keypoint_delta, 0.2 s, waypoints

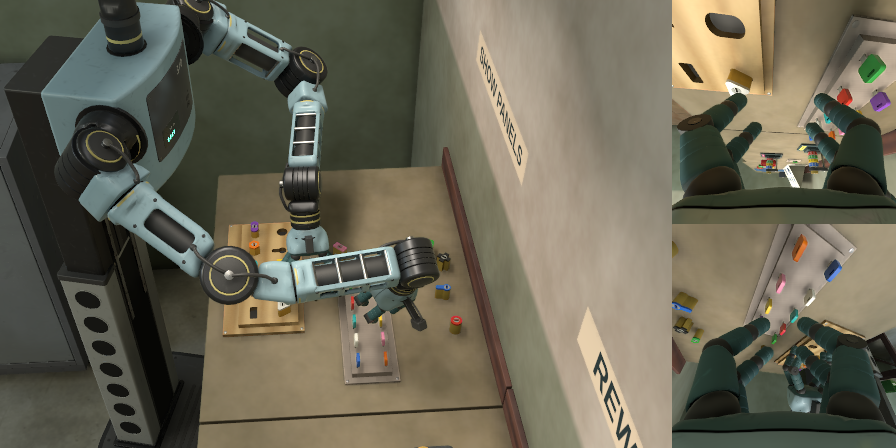R 77 1122 970, -23 90 37, -85 0 -53, 27, tips 19 -22 131, 19 22 132, -19 21 131, -19 -21 131. L -57 1174 1060, 6 89 -45, 99 1 16, 69, tips 19 39 131, 19 -46 131, -19 -34 131, -19 34 131. Base. Camera 1255, 0 68 73, 100 1 0

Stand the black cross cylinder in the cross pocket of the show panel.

R500500501497500497504500502t500500500i500501499m500500500r500500500 L599504550529491526555493474t500502500i500505500m500494499r500506499 B500500500
